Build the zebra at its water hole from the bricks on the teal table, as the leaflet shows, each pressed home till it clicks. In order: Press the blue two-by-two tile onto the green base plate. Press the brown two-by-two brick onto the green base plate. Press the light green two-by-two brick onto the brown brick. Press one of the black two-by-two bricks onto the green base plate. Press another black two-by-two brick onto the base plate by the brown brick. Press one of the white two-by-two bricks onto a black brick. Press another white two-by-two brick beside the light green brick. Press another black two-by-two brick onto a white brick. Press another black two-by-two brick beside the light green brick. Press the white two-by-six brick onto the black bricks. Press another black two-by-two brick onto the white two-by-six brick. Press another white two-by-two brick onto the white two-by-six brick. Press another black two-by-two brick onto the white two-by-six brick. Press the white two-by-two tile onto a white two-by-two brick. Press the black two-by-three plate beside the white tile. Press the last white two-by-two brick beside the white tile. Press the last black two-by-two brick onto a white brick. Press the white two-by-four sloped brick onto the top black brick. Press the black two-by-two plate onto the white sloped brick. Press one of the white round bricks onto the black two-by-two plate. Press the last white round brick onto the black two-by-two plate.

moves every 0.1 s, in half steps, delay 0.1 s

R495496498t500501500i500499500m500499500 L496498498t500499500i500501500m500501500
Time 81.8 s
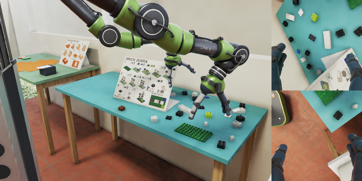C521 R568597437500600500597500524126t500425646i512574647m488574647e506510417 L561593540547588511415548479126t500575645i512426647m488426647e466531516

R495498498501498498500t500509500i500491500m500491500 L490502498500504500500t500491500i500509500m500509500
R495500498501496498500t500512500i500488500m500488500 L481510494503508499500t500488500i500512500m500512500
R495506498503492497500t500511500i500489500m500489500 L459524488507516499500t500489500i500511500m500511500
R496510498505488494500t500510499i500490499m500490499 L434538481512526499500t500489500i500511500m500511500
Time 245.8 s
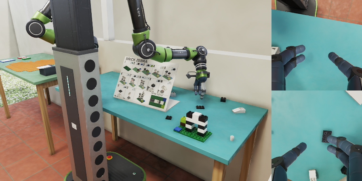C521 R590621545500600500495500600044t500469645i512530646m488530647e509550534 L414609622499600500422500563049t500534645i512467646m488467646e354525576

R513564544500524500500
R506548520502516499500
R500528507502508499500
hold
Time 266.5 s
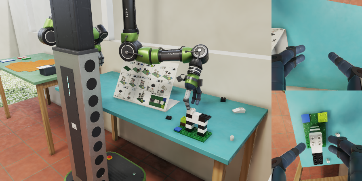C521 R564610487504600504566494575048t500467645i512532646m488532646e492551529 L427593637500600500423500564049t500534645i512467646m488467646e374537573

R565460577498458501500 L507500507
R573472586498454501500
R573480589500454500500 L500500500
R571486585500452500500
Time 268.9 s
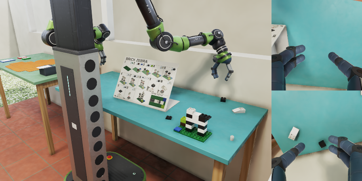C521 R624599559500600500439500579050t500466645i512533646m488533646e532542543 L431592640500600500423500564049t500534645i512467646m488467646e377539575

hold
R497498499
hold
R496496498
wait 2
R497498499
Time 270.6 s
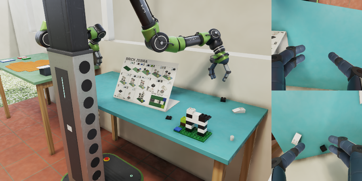C521 R618598552501600501439500579050t500466645i512533646m488533646e527542538 L425591634500600501423500564049t500534645i512467646m488467646e372539570

hold
hold
hold
hold
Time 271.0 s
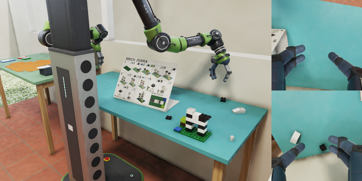C521 R620600555500600500439500579050t500466645i512533646m488533646e527542538 L427592636500600500423500564049t500534645i512467646m488467646e372539570

hold
hold
hold
hold
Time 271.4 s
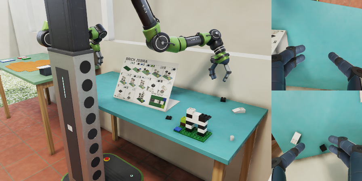C521 R619599554500600500439500579050t500466645i512533646m488533646e527542538 L426592635500600500423500564049t500534645i512467646m488467646e372539570

hold
R496502498 L496504498
R496514498e500516500 L496516498e500516500
R497530499e500532500 L497532499e501534502
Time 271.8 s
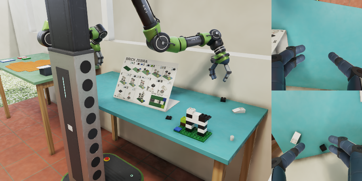C521 R619599554500600500439500579050t500466645i512533646m488533646e527542538 L426592635500600500423500564049t500534645i512467646m488467646e372539570

R500546500e500548500 L500546500e501548502
R500558500e501552502 L500558500e500552500
R500562500e500552500 L499562498e500552500
R497558499e500552500 L497560499e500552500
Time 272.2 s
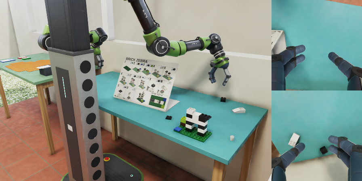C521 R619607554500600500439500579050t500466645i512533646m488533646e527549538 L426599635500600500423500564049t500534645i512467646m488467646e372545570

R497552499e500552500 L497554499e500552500
R496550498e500552500 L497552499e502552499
R497548499e500552500 L497550499e500552500
R497548499e500552500 L497550499e500552500
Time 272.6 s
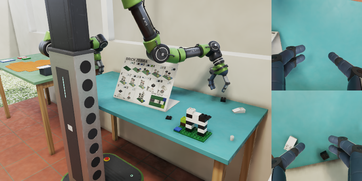C521 R619616554500600500439500579050t500466645i512533646m488533646e527558538 L426609635500600500423500564049t500534645i512467646m488467646e372554570

R497550499e500552500 L497552499e500552500
R497550499e500552500 L497550499e500552500
R499550498e500552500 L499550498e501552502
R499550498e500552500 L499550498e501552502
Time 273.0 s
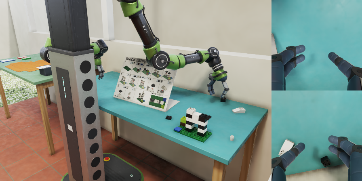C521 R619625554500600500439500579050t500466645i512533646m488533646e527567538 L426618635500600500423500564049t500534645i512467646m488467646e372563570

R499548498e500552500 L500550500e501552502
R498544501e500552500 L498546501e502552499
R498534501e500550500 L498536501e502552499
R498520501e500534500 L497522499e500536500
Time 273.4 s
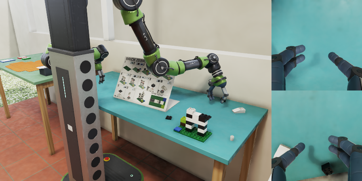C521 R619634554500600500439500579050t500466645i512533646m488533646e527576538 L426626635500600500423500564049t500534645i512467646m488467646e372572570

hold
hold
hold
R504490500500496500500
R515480505500490500500
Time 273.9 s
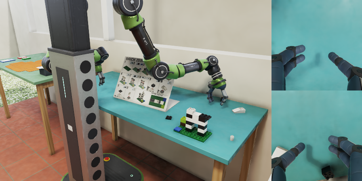C521 R619636554500600500439500579050t500466645i512533646m488533646e527580538 L426629635500600500423500564049t500534645i512467646m488467646e372576570

R542478521500478500500
R567484538500468500500
R585488560500460500500
R589490574500456500500
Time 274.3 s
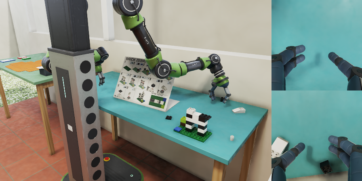C521 R625634557500600500431500572050t500466645i512533646m488533646e532577540 L426629635500600500423500564049t500534645i512467646m488467646e372576570

R575490588501456497500
R553490594501458497500
R525498581501468497500
R506504558502478499500
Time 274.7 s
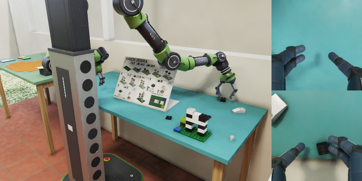C521 R639633571499600500415500552050t500466645i512533646m488533646e544568547 L426629635500600500423500564049t500534645i512467646m488467646e372576570

R497508528
hold
hold
hold
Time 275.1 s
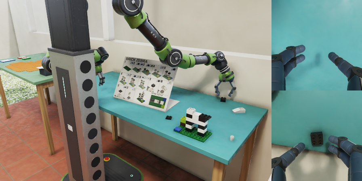C521 R640634578500600500410500544050t500466645i512533646m488533646e546565550 L426629635500600500423500564049t500534645i512467646m488467646e372576570

hold
R497512499t500504500i500496500m500496500
R497526499t500505500m500495500
R497538499i500496500
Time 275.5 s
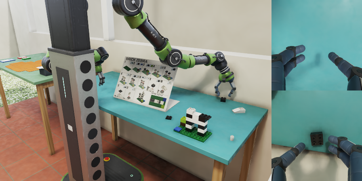C521 R640635578500600500410500544047t500467645i512532646m488532646e546565550 L426629635500600500423500564049t500534645i512467646m488467646e372576570

R497538499500498500500t500505500i500496500m500495500
R497528499t500505500i500496500m500495500
Rt500505500i500496500
Rt500505500i500496500m500496500
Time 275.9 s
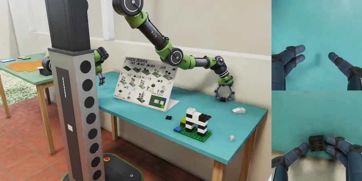C521 R639641578499600500410499543036t500473645i512527646m488526646e547564551 L426629635500600500423500564049t500534645i512467646m488467646e372576570

Rt500505500i500496500m500496500
Rt500505500i500496500m500496500
Rt500499500i500496500m500501500
Rt500506498i500496499m500496499
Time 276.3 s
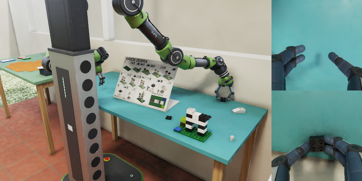C521 R640641578500600500410500543029t500477646i512524646m488523647e548564551 L426629635500600500423500564049t500534645i512467646m488467646e372576570

Rt500518493i500487496m500486496
Rt500530486i500479492m500477492
Rt500531484i500476490m500475490
R497492499i500475490m500474490
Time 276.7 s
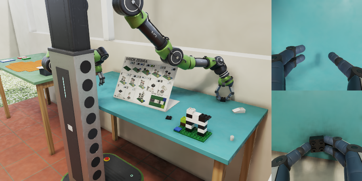C521 R640641578500600500410500543025t500480644i512523646m488522646e548564551 L426629635500600500423500564049t500534645i512467646m488467646e372576570

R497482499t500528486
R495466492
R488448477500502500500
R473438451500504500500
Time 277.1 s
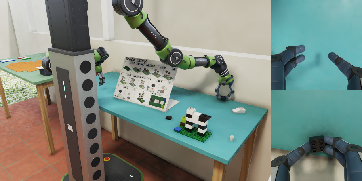C521 R639638578500600500410500543025t500480644i512523646m488522646e547565550 L426629635500600500423500564049t500534645i512467646m488467646e372576570

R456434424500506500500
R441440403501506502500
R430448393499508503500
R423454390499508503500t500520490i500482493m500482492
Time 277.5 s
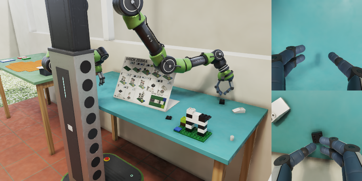C521 R634628567500600501411500546006t500491640i512514644m488514644e538574543 L426629635500600500423500564049t500534645i512467646m488467646e372576570

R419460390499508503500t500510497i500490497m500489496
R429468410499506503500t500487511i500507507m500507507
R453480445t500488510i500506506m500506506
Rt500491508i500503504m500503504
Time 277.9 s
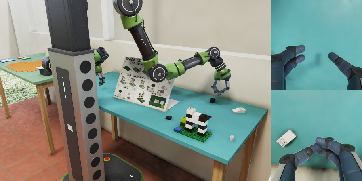C521 R620621548499600501413499550000t500498640i512507644m488507644e525582534 L426629635500600500423500564049t500534645i512467646m488467646e372576570

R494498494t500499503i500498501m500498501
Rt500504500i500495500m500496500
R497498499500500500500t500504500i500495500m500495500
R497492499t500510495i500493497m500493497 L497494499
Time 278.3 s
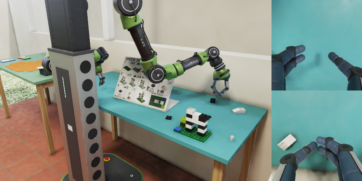C521 R619620546499600500413499550000t500494645i512507647m488507647e523583533 L426629635500600500423500564049t500534645i512467646m488467646e372576570

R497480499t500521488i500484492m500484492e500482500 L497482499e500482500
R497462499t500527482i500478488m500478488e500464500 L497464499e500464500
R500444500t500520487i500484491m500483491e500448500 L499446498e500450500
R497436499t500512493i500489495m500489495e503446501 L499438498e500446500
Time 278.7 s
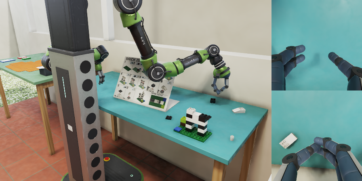C521 R618616546499600501413499550000t500501642i512502645m488502645e523580533 L426625635500600500423500564049t500534645i512467646m488467646e372574570

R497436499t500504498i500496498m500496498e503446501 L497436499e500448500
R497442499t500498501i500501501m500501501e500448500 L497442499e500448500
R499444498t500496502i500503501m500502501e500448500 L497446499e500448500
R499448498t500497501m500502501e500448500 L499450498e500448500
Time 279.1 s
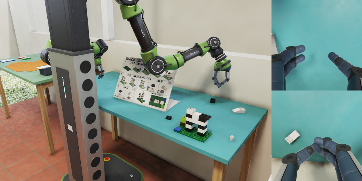C521 R618606547499600501413499550000t500499643i512504646m488503646e523571533 L426615635500600500423500564049t500534645i512467646m488467646e372565570

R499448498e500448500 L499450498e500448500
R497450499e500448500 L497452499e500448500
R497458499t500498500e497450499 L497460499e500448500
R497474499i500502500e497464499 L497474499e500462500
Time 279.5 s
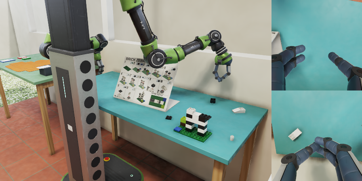C521 R619597546499600501413499550000t500498643i512504646m488504646e523562533 L426606635500600500423500564049t500534645i512467646m488467646e372556570

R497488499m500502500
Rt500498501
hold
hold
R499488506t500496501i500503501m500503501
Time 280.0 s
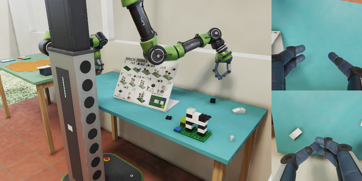C521 R618596546499600501413499550000t500497643i512505645m488504646e522558533 L426604635500600500423500564049t500534645i512467646m488467646e372551570

R499484513500498500500t500486502i500512502m500513502
R501498535500496500500t500473503i500523502m500523502
R502520556500494500500t500471502i500527501m500528501
R505548575499492498500t500479500i500520500m500520500
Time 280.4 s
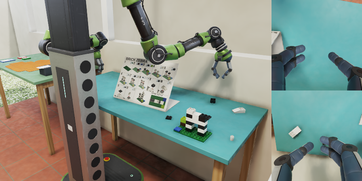C521 R619595550499600501413499549023t500479646i512520647m488519648e523557534 L426604635500600500423500564049t500534645i512467646m488467646e372551570

R508568583499492498500t500490499i500510499m500511499
R508584583501490497500
R506592577501490497500
R504602562501490497500
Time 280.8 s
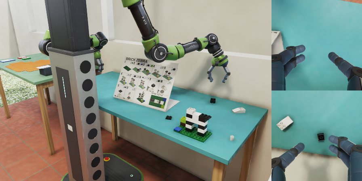C521 R620605562499600500411499545052t500465645i512534647m488534647e525556538 L426604635500600500423500564049t500534645i512467646m488467646e372551570

R502606548502490499500t500501501m500499500
R501602532502490499500
R498592520502492499500i500499500
R498570511501494497500t500501500
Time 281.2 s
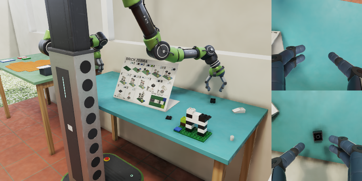C521 R621625572499600500408499539051t500465646i512534647m488534647e528554542 L426604635500600500423500564049t500534645i512467646m488467646e372551570

R497550502
R497526499
hold
hold
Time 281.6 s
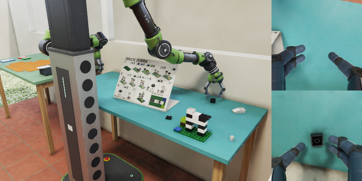C521 R621633573500600500407500537050t500466646i512533647m488533647e530553543 L426604635500600500423500564049t500534645i512467646m488467646e372551570

hold
R500512500t500504500i500496500m500495500
R499526503t500505500i500495500
R499540503t500505500i500495500m500495500
R499542503t500505500i500495500m500494500
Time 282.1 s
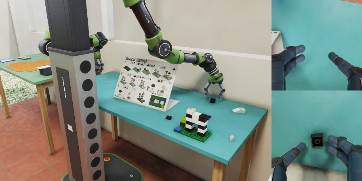C521 R621634573500600500407500537047t500468646i512532647m488532647e531552544 L426604635500600500423500564049t500534645i512467646m488467646e372551570

R498530501t500505500i500495500m500494500
Rt500505500i500495500m500494500
Rt500505500i500495500m500494500
Rt500505500i500495500m500494500
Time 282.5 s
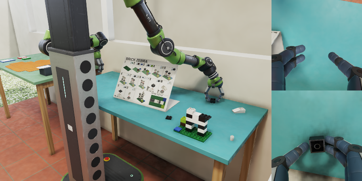C521 R621641573500600500407500537033t500474646i512525647m488524647e534550545 L426604635500600500423500564049t500534645i512467646m488467646e372551570

Rt500501500i500495500m500494500
Rt500507498i500495499m500495498
Rt500519492i500487495m500486494
Rt500531485i500479491m500478490
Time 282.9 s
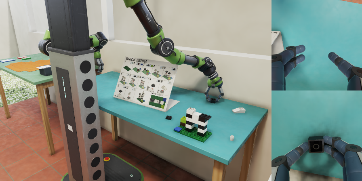C521 R621641573500600500407500537028t500476646i512522647m488521647e534550545 L426604635500600500423500564049t500534645i512467646m488467646e372551570

R499498498t500532483i500476489m500475489
Rt500530485i500475490m500474489
R499496498 L498492501
R499494498 L498478501
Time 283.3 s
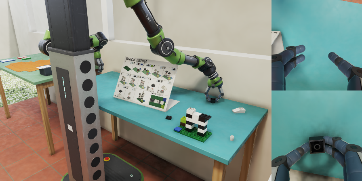C521 R621641573500600500407500537025t500479644i512522646m488521647e534550545 L426604635500600500423500564049t500534645i512467646m488467646e372551570

R499488498i500475489 L504458514
R497478499 L513438535502502499500
R497462499504502507500 L531436561503506498500
R498440501510502520500 L555452583506512498500
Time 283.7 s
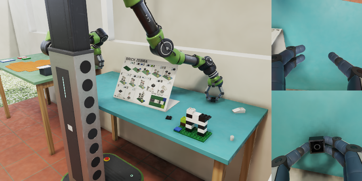C521 R621639573500600500407500537025t500479644i512522646m488521647e533551545 L428597639500600501424500565049t500534645i512467646m488467646e375553571

R497414507517502534500 L578468590508516497500
R492392517523500547500 L597472585511522495500
R479380530528500556500 L610466572515526493500
R467376542531500561500 L616456557515532490500
